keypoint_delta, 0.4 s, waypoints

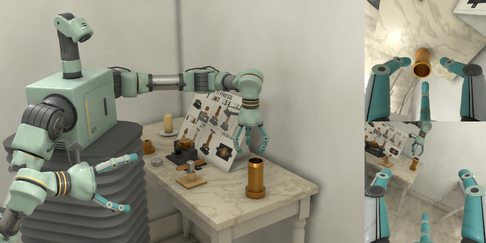R -181 524 1067, 81 21 56, 56 5 -83, 142, tips 0 -82 147, 71 41 147, -71 41 147. L 213 627 1481, -1 100 1, 3 -1 100, 69, tips 0 43 146, 36 -21 146, -37 -21 146. Base. Camera 807, -1 33 94, 100 4 0

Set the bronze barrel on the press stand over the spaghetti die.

R500500500500500500500500500 L518510476496500505508500496i500500500m500499500 B500500500
